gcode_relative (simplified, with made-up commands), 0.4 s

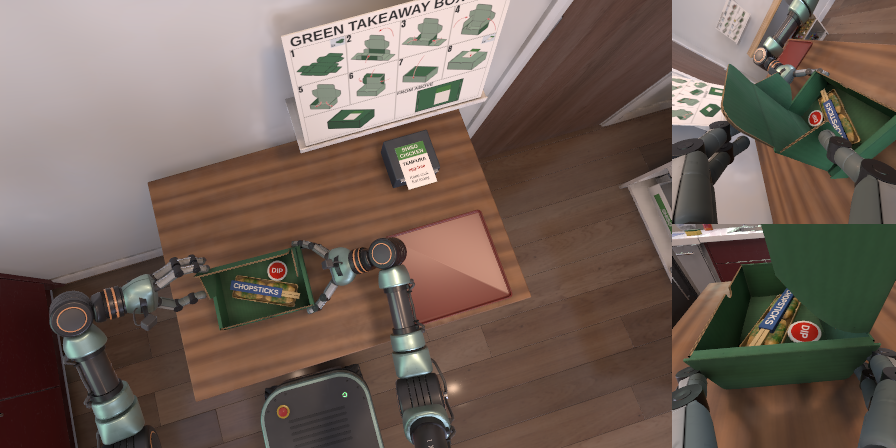R 542 -106 39, 3 86 -51, 100 -4 0, 126, tips 0 -83 140, 12 85 139, -12 82 142. L 570 100 214, 7 -89 -45, -53 35 -77, 77, tips 0 47 146, 12 -47 146, -12 -46 147. Base. Camera 423 -159 1147, 20 -5 -98, -25 -97 0

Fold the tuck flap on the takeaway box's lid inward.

T2 G91 G1 X-4.7 Y-6.4 Z4.2 A-10.2 B-7.9 C3.8 S75.3
T2 M100 (thumb) 0.0 0.1 -1.0
T2 M100 (index) 0.0 1.2 0.0
